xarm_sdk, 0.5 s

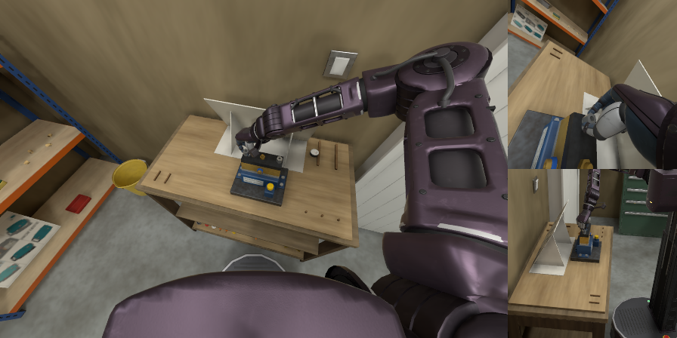R 486 27 195, 0 0 -100, 63 78 0, 5, tips 13 27 104, 13 53 106, 5 37 55, -8 34 50, -18 33 46. Base. Head 0 57. Camera 122 -2 653, 54 0 -84, 0 -100 0
arm.set_servo_cartesian([486.4, 26.6, 194.7, -179.7, 0.1, 140.9])
arm.set_gripper_position(51)
arm.move_thumb(12.8, 27.2, 103.9)
arm.move_index(12.8, 52.7, 105.7)
arm.move_middle(5.0, 36.6, 55.3)
arm.move_ring(-8.0, 33.9, 50.3)
arm.move_little(-17.7, 32.9, 45.8)
base.move(0.0, 0.0, 0.0)
head.move(0.0, 57.1)

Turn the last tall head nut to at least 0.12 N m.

arm.set_servo_cartesian([487.2, 27.1, 194.5, -179.9, 0.1, 98.3])
arm.set_gripper_position(0)
arm.move_thumb(14.3, 34.5, 101.8)
arm.move_index(15.0, 41.3, 102.4)
arm.move_middle(5.0, 37.6, 53.3)
arm.move_ring(-8.0, 34.9, 47.7)
arm.move_little(-17.7, 34.2, 43.3)
base.move(0.0, 0.1, 0.0)
